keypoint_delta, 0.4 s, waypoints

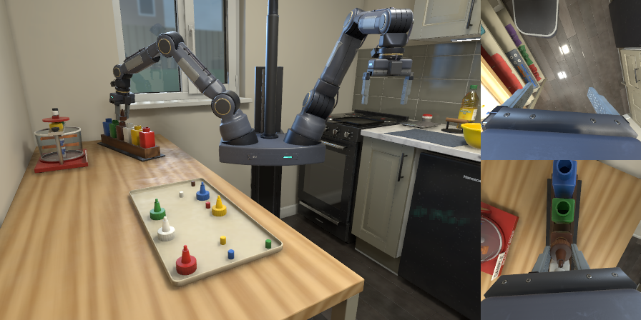R -596 226 1478, -18 97 13, 57 0 82, 40. L 446 90 921, 0 100 0, 100 0 0, 110. Base. Camera 395, 0 29 96, 100 0 0

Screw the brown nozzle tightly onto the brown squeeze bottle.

R493511505508501507498501492 L499500500501499501501499501
